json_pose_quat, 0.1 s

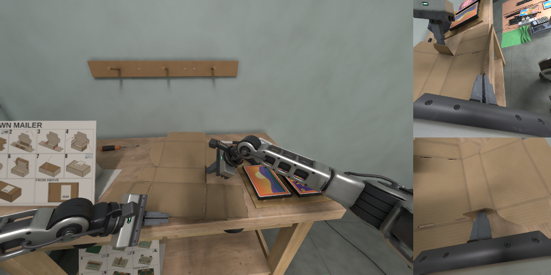R 572 -56 947, 40 54 -75, 91 -14 39, 0. L 399 96 927, 34 -72 -61, -82 10 -57, 3. Base. Camera 130 -7 1331, 88 -7 -47, -8 -100 0
{"right": {"position": [0.572, -0.056, 0.947], "rotation": [0.057, -0.668, -0.653, -0.353], "gripper": 0.000}, "left": {"position": [0.399, 0.096, 0.927], "rotation": [0.073, 0.511, -0.736, 0.437], "gripper": 0.003}, "base": [0.000, 0.000, 0.000]}

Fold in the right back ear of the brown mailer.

{"right": {"position": [0.572, -0.039, 0.948], "rotation": [0.058, -0.668, -0.653, -0.353]}, "left": {"position": [0.399, 0.096, 0.922], "rotation": [0.075, 0.518, -0.736, 0.429], "gripper": 0.000}}
